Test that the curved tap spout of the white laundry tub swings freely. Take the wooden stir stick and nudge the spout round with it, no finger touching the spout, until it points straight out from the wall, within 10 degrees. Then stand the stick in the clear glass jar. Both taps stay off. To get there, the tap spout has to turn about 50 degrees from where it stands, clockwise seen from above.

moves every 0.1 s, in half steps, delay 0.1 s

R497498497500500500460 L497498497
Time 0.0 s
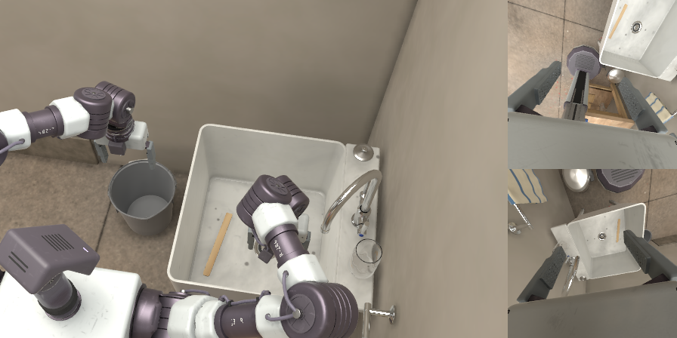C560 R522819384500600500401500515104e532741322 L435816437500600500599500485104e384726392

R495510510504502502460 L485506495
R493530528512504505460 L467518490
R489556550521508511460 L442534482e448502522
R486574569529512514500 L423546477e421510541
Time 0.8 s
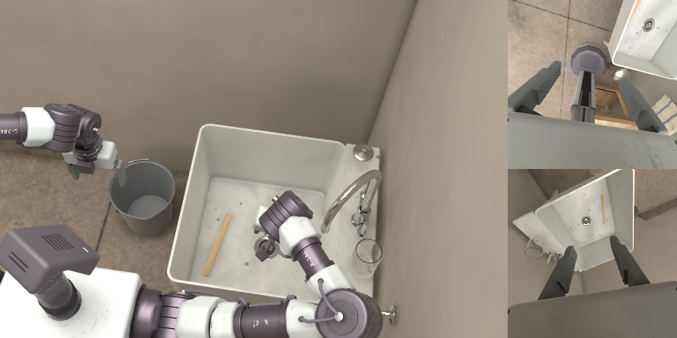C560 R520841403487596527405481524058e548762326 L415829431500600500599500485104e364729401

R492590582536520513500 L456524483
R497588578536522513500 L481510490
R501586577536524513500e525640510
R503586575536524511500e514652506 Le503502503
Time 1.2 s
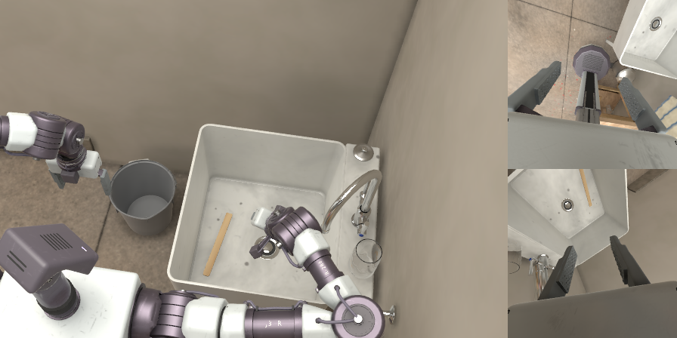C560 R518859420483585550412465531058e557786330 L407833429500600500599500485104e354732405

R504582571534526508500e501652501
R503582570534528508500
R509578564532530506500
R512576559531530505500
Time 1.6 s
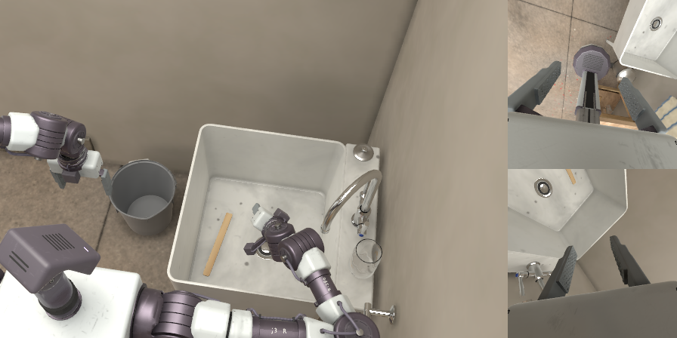C560 R519875434488571570421451536058e558816330 L408833429500600500599500485104e354732405

R515570553528532504500
R518566548527534503500
R522560542525536502500
R525556537524536500500
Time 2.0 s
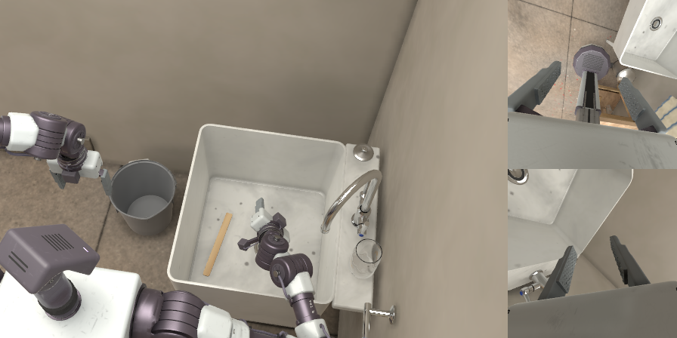C560 R523889445503556583431441542058e547847327 L408833429500600500599500485104e354732405

R525548531523538501500
R525542526521538500500
R527536521520538498500e394588516
R529530517520540498500e399574528
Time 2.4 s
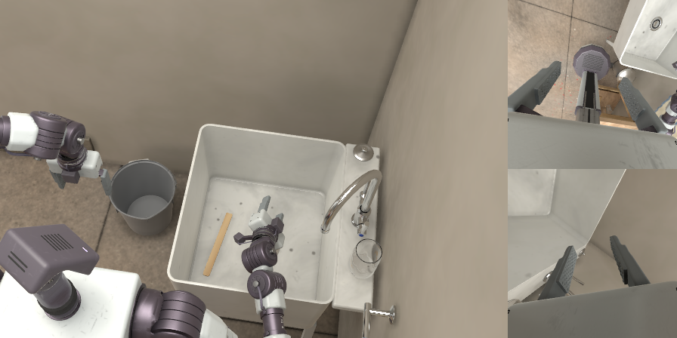C560 R528899452523544587444433549058e526872325 L408833429500600500599500485104e354732405

R529522514518540500500e403562538
R528518513517540501500
R529512512516540500500
R526508511514540501500
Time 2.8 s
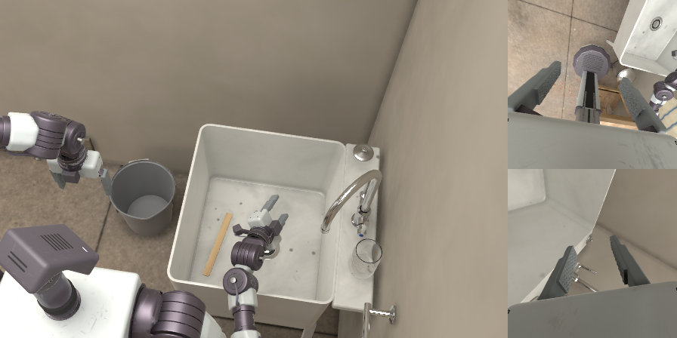C560 R534904455545534582458427554058e508884331 L408833429500600500599500485104e355732405

R523504511513542502500
R522502513512542505500
R520500514509542508500
R517496517508542509500
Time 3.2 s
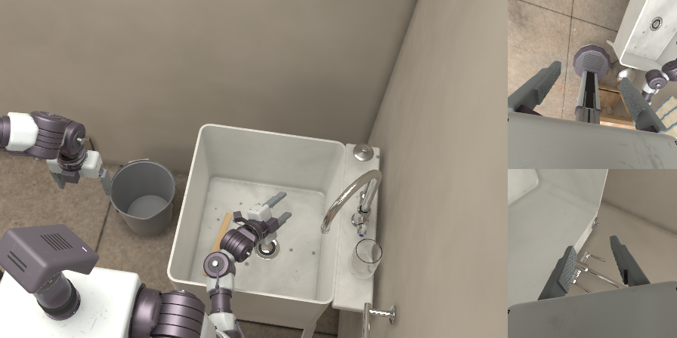C560 R538905458565529570476421556058e491890343 L408833429500600500599500485104e355732405

R514494522505542512500
R510496523502540514500
R505498527500538518500
R502498530497538521500
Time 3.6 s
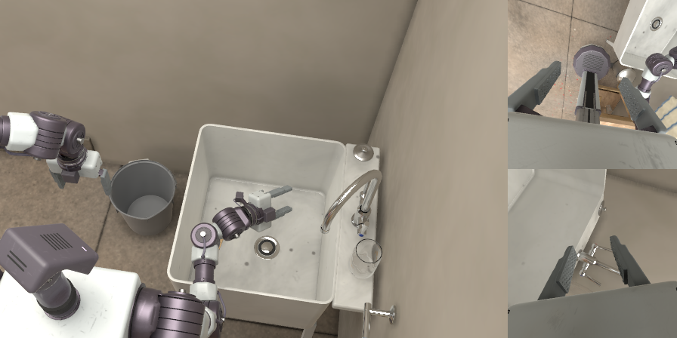C560 R541905462579534551499418557058e479888363 L407833429500600500599500485104e355732405

R498498534495536521500
R494500535493536522500
R490502533492534524500
R490502533492530524500
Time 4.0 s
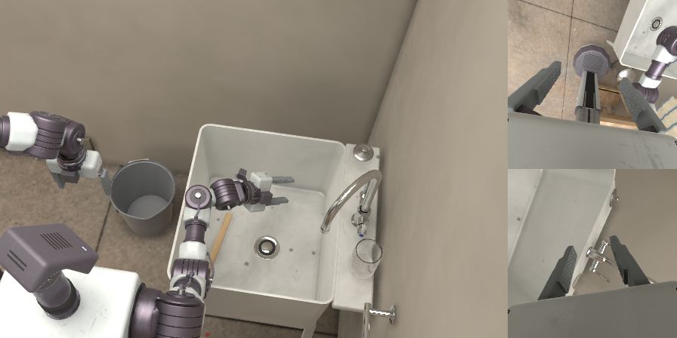C560 R541906469583548529525422557058e470877387 L407833429500600500599500485104e355732405

R490502525492524518500
R493500517495516512500
R495498507497510508500
R497496500
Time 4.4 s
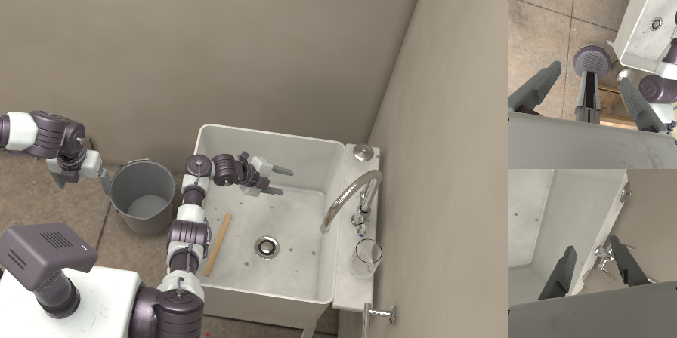C560 R539907475581557514541428556058e469860405 L407834429500600500599500485104e354732405

hold
R499498496
hold
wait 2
R500496494
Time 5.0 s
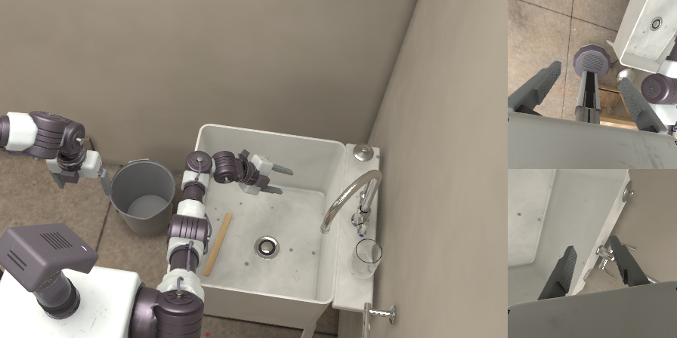C560 R539907475580559513543429556058e469857408 L407833429500600500599500485104e354732405

R502494493 L499498496
hold
hold
hold
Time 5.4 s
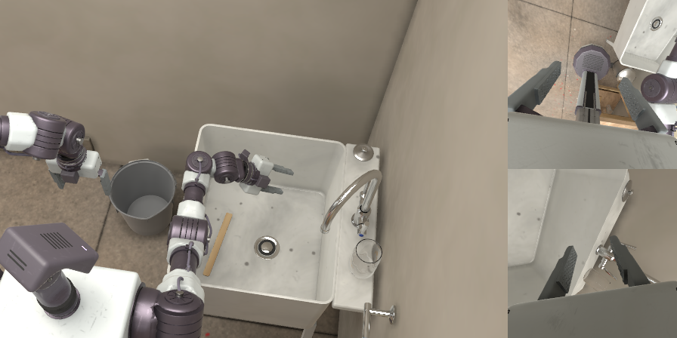C560 R539906475580559513543429556058e469858407 L407833429500600500599500485104e354732405

R499498496
hold
R502496496501500501500
R506496498504502504500
R510494499505504506500
R513492502507506507500e503476519
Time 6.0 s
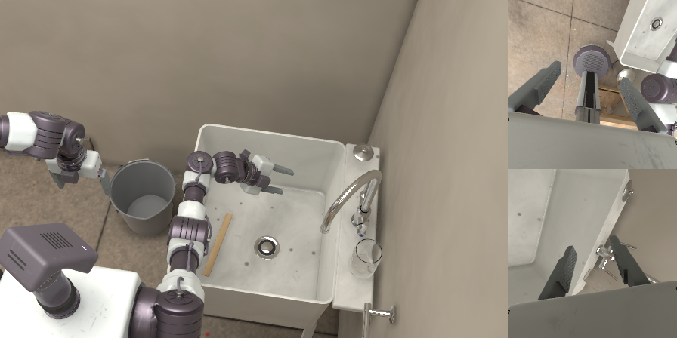C560 R539906475579559513544429555058e469858407 L407833429500600500599500485104e354732405

R515492502508508509500e502472520
R515494502512510511500e504472520
R517494501513512512500e507474517
R517494501515512514500e507470520
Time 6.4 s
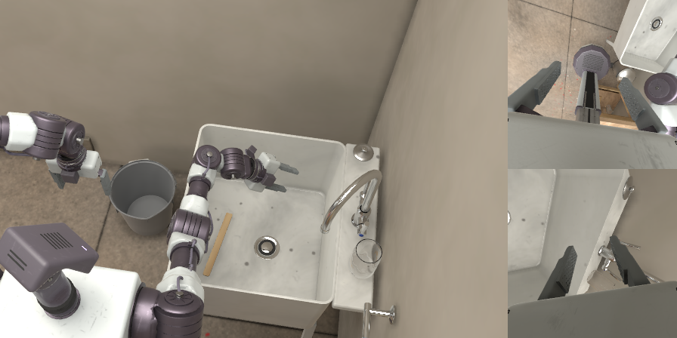C560 R542906476576563513551429548058e470855410 L407833429500600500599500485104e354732405

R517496501515514516500e510466520
R514500501516514518500e509464522
R513502499517516519500e507464520
R507506499519518521500e509464519
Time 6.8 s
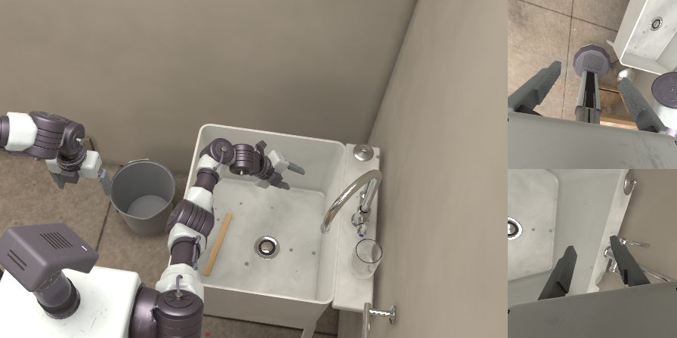C560 R546905477570570513563431536058e471850413 L407833429500600500599500485104e354732405

R503508500519518521500e510462520
R497514500519518521500e509462519
R492516499519520521500e509460519
R482520500518520524500e507460517
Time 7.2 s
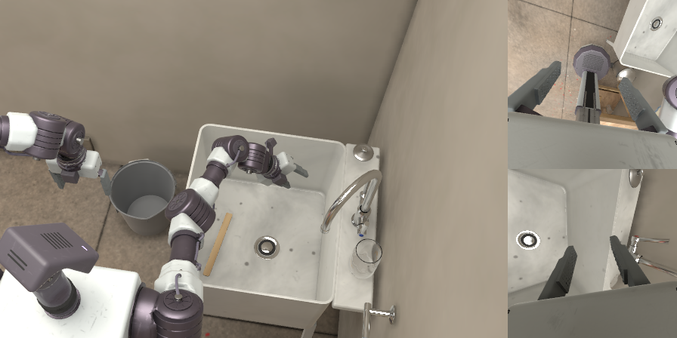C560 R547908477561578514576437519058e471843417 L407833429500600500599500485104e354732405

R472524501517520525500e507462517
R463526501517520525500e505464517
R453528501514520525500e505462514
R445526504513520526500e506462513
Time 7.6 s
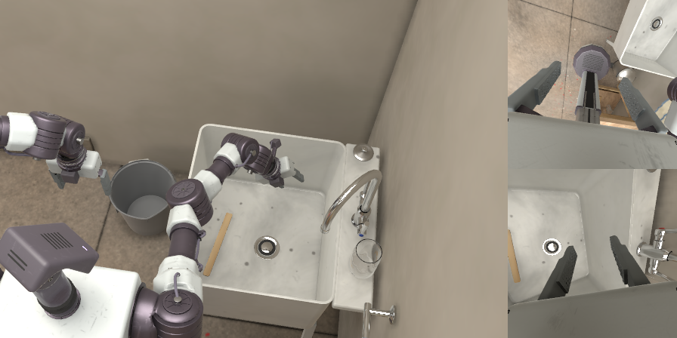C560 R542913478550585516586450501058e471836420 L407833429500600500599500485104e354732405

R436526506511518525500e503464513
R430524506510518526500e502468509
R422522508508516525500e501468510
R417520506506514524500e502470509
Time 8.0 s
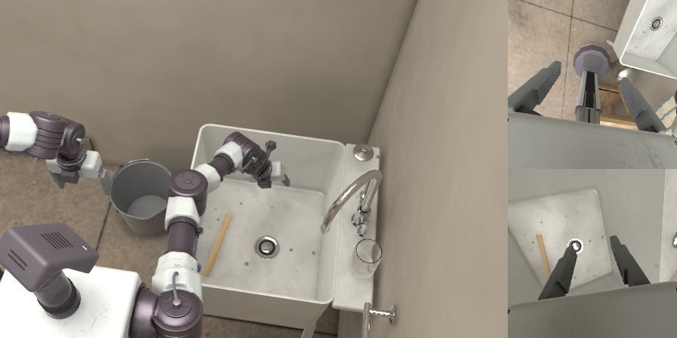C560 R530919480536592517593466485058e469829422 L407833429500600500599500485104e354732405

R413518508506512524500e498472507
R413514508504512523500e501474507
R416510508503510521500e501478504
R420504507502508520500e504478504
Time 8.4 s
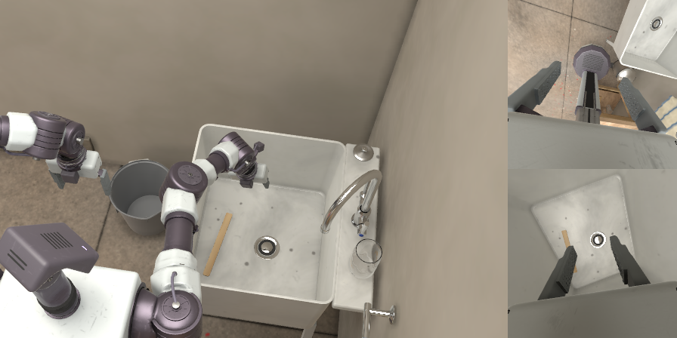C560 R514923482523596518595482476058e467823424 L407833429500600500599500485104e354732405

R426502504500508518500e501486501
R432500504500506516500e503486503
R440498505501504513500e503490503
R453496501501504510500e503492503
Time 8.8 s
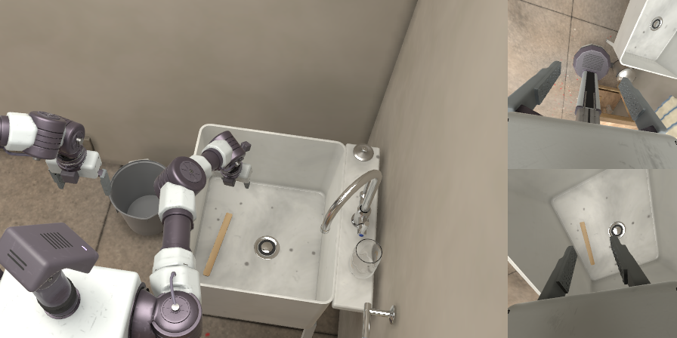C560 R499924483512598517595494470058e466819425 L407833429500600500599500485104e354732405

R465496499499502508500e506496500
R477496499500502506500
R490498498
hold
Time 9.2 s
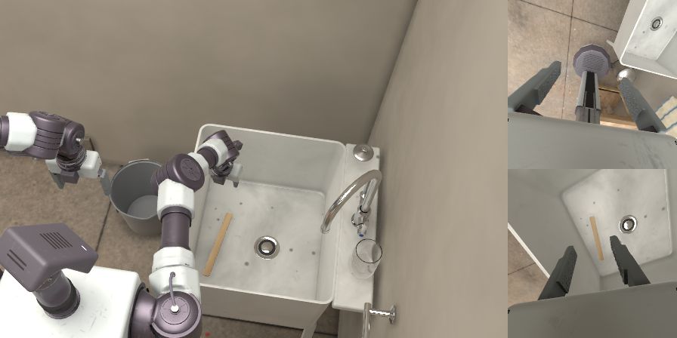C560 R491923484506598517595499469058e465816425 L407833429500600500599500485104e354732405

hold
R499498496
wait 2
R500504497 L500504497
R500512497e510520499 L500512497e504514504
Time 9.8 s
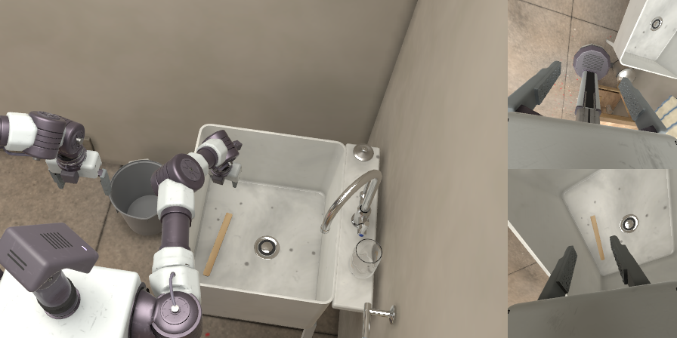C560 R491924484506598517595500468058e465816425 L407833429500600500599500485104e354732405

R499522496e508530501 L500522497e503526503
R500530497e506538500 L500532497e501538501
R500538497e507546499 L500540497e503544503
R500548497e510556499 L500548497e504550507
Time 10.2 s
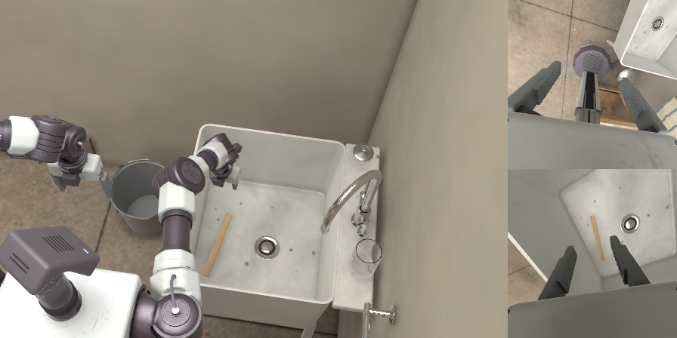C560 R491928484506598517595500468058e465820425 L407838429500600500599500485104e354736405

R500556497e511562498 L500556497e505554512
R500554497e511560498 L500554497e504552510
R500548497e510556499 L500550497e502550506
R500540497e507550499 L500542497e503546503
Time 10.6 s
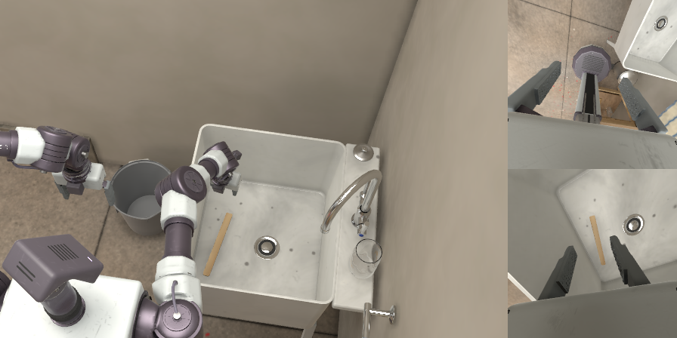C560 R491939484506598517595500468058e466831425 L407848429500600500599500485104e355746406

R499538496e506548500 L500540497e501546501
R499540496e506548500 L500542497e503546503
R500544497e508552501 L499544499e503548503
R500546497e510554499 L499546499e502550506
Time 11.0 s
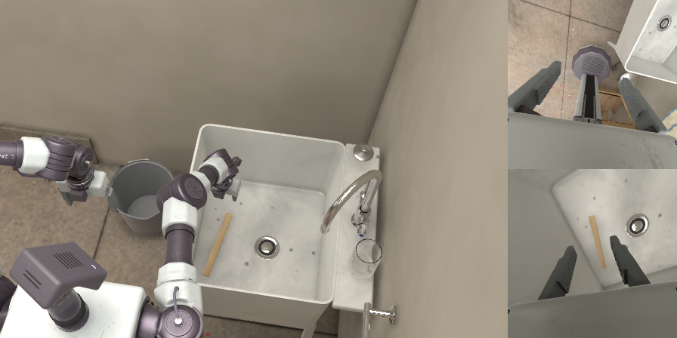C560 R491947484506598517595500468058e466840425 L407857429500600500599500485104e355755406

R500544497e507552499 L500544497e501548504
R499540499e506550500 L500542497e503546503
R500540497e507550499 L500542497e503546503
R500542497e507550499 L500542497e503548503
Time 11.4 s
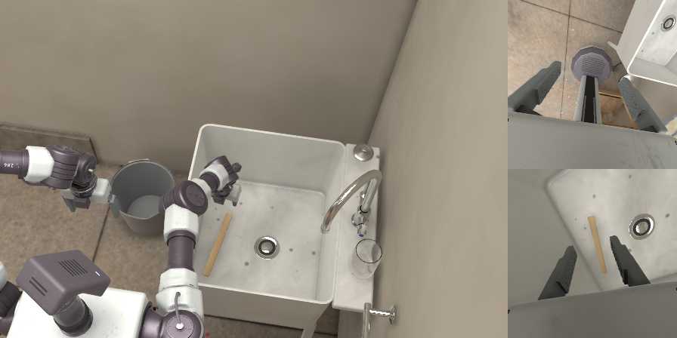C560 R491957484506598517595500468058e466849425 L407866429500600500599500485104e355764406

R500544497e507552499 L500544497e501550504
R500546497e507554499 L500548497e501550504
R500546497e507554499 L500548497e502550506
R499546496e507552499 L500546497e504548504
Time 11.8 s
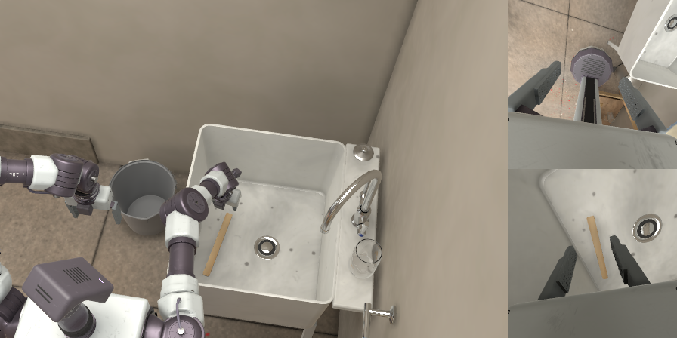C560 R491966484506598517595500468058e466858425 L407875429500600500599500485104e355773406

R500542497e507550499 L500544497e503548503
R500540497e506550500 L500542497e501548501
R499544499e507554499 L500546497e501550504
R497546497e507554499 L499546499e501550504
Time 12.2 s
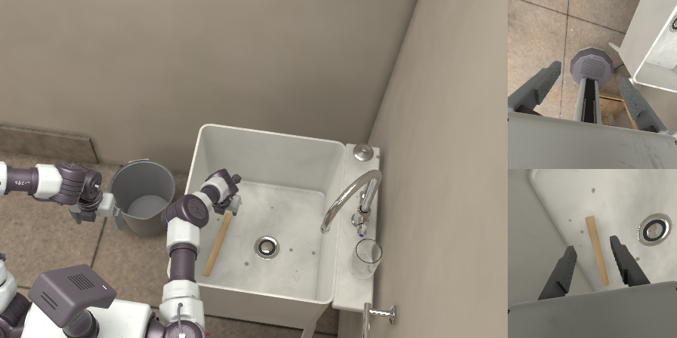C560 R491975484506598517595500468058e466867425 L407885429500600500599500485104e355783406

R500546497e507552499 L499546499e501548504
R500544497e507550499 L500544497e503548503
R500540497e506550500 L500542497e503546503
R500536497e504546499 L500538497e501546501
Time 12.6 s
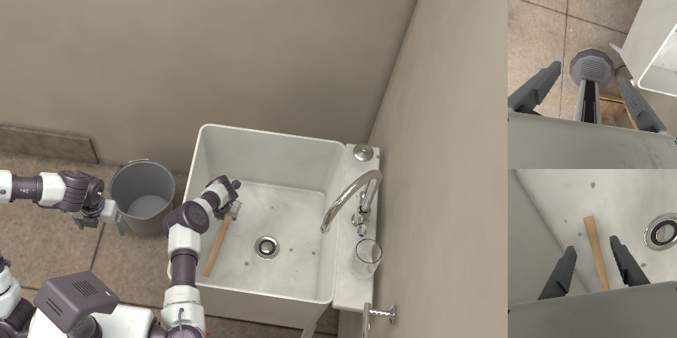C560 R491984484506598517595500468058e466877425 L407894429500600500599500485104e355792406

R500528497e501538501 L500530497e499540496
R499520499e503528500 L501520499e500530497
hold
hold
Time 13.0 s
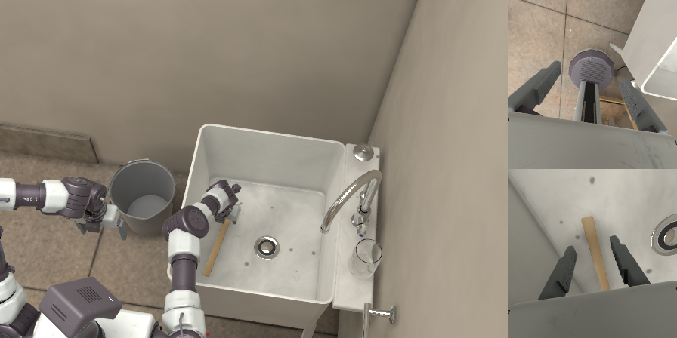C560 R491991484506598517595500468058e465883425 L407901429500600500599500485104e354799405

L500500497
hold
hold
hold
E500496
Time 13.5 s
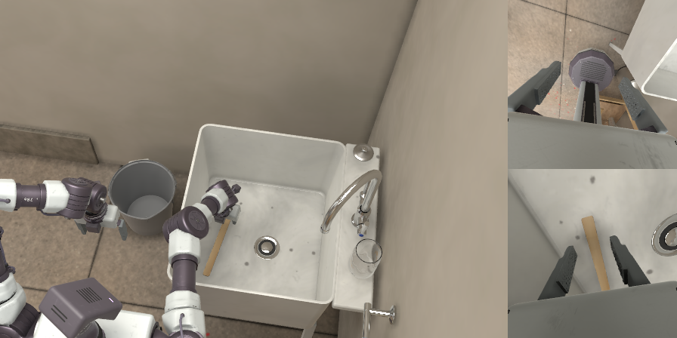C560 R491991484506598517595500468058e465884425 L407901429500600500599500485104e354800405

E500477
E500448
E500423
E500415
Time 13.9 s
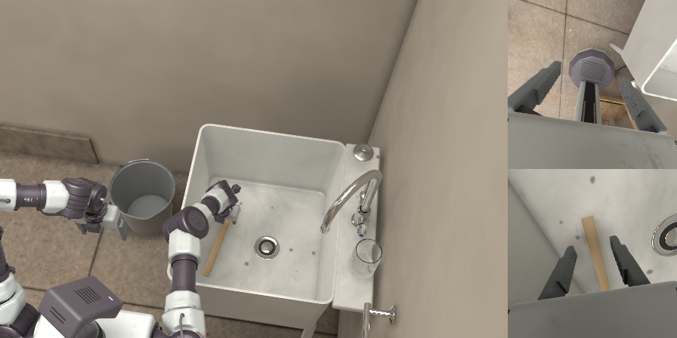C560 R491991484506598517595500468058e465884425 L407901429500600500599500485104e354800405

E500431
hold
hold
hold
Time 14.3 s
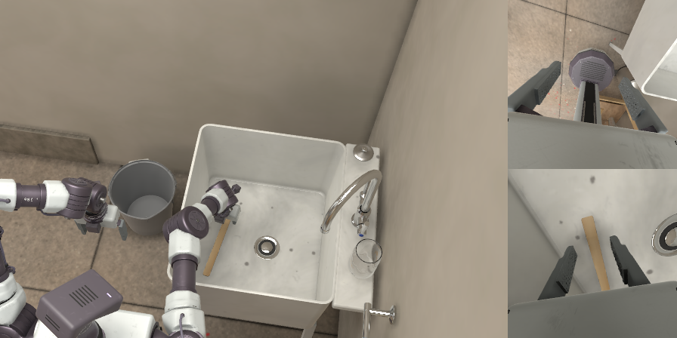C560 R491991484506598517595500468058e465884425 L407901429500600500599500485104e354800405

hold
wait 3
R499512496501500501480
R499528496e512536492
R499546493e518558490
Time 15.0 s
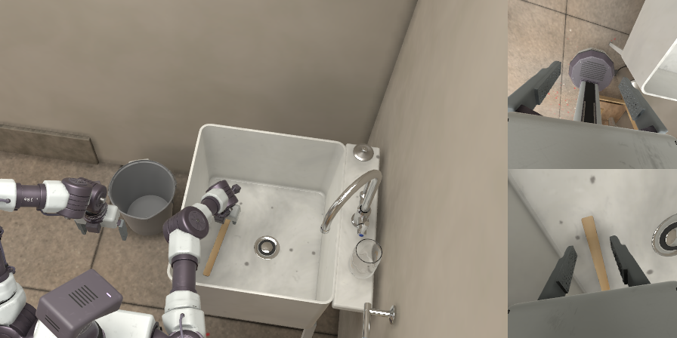C560 R491992484506598517595500468057e465884425 L407901429500600500599500485104e354800405

R498552494e522566486
R498552494
R496540496500500500492
R499524496
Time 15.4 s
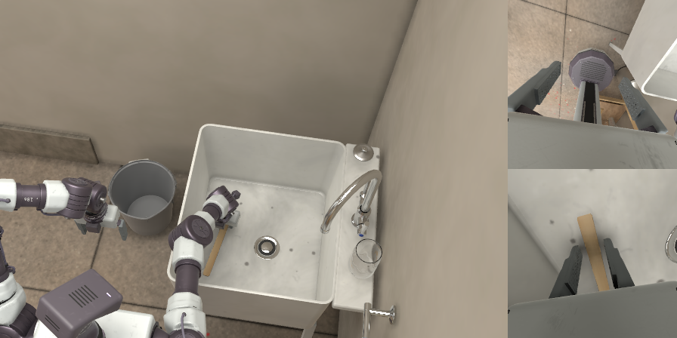C560 R491999483505598517595500468038e469895423 L407901429500600500599500485104e354800405

R499512496
hold
hold
R499506496500500500490
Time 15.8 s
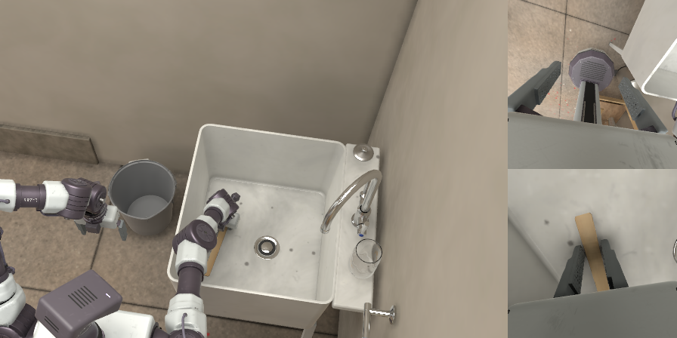C560 R490999483506598517595500468030e471898422 L407901428500600500599500485104e354800405

R499506496500500500490
R500506497501500501473
R500504497
hold
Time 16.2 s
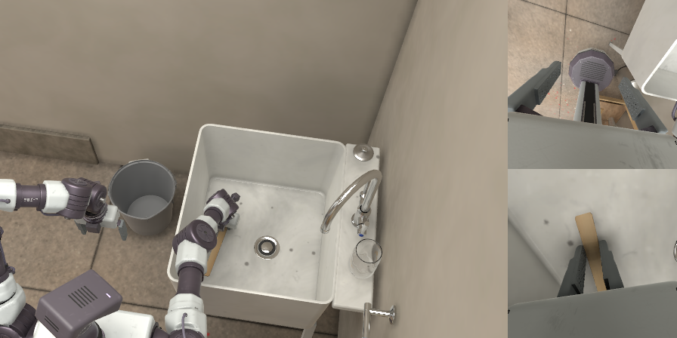C560 R490999483506598517595500468023e471898422 L407901429500600500599500485104e355800405

hold
R500496497
R500480497
R500456497
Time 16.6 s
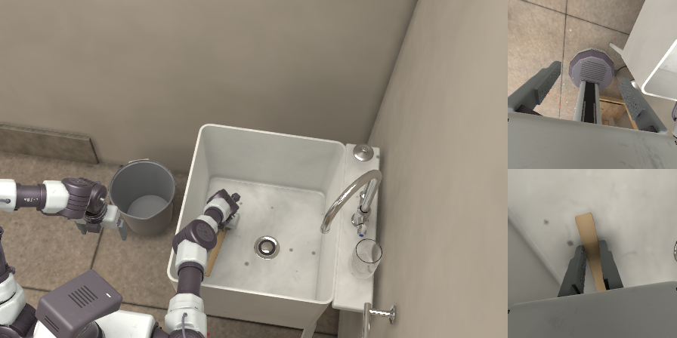C560 R490999483505598517595501468023e471898422 L407901429500600500599500485104e355800405

R500432497 L499498496
R499424496
R499428496
R497448497
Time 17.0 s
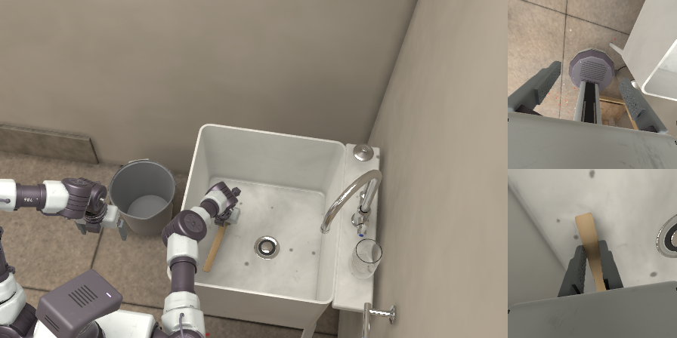C560 R491992483505598518595501468023e464888424 L407901429500600500599500485104e354800405

R500472497
hold
hold
hold
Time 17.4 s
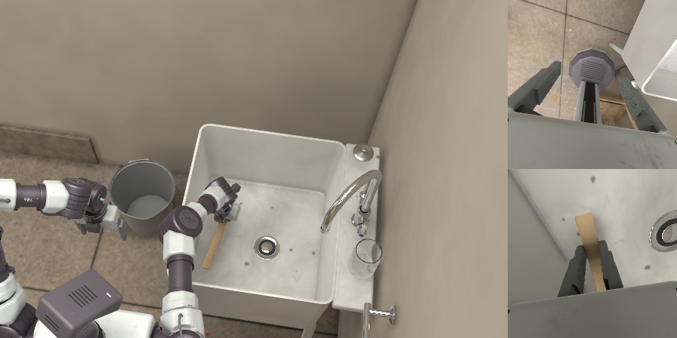C560 R490987483505598517595501468023e461883425 L407901429500600500599500485104e354800405

hold
hold
R499500499
hold
hold
R499498499
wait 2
R508476503
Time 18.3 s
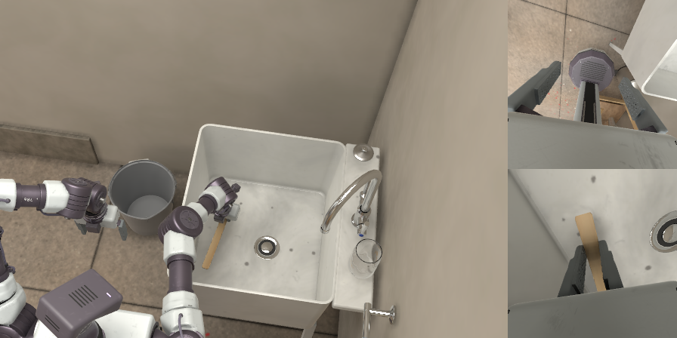C560 R490988483505598517595501468023e462883425 L407901429500600500599500485104e354800405

R519450507500498500500
R533418513501498499500
R539402514
R543392512501500499500
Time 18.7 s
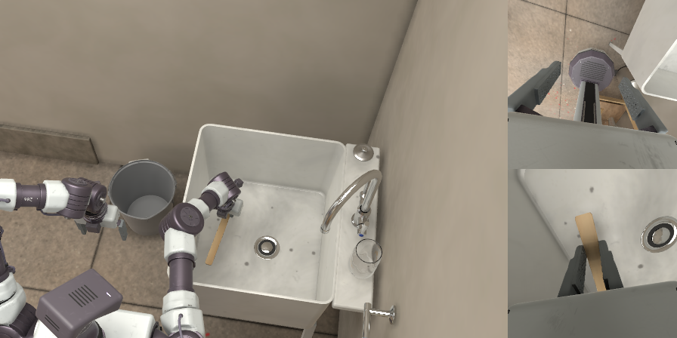C560 R494980485505598518595500469023e463878425 L407901429500600500599500485104e354800405

R545388508504498499500
R542392503504498499500
R543388500506500498500
R543388494506500498500
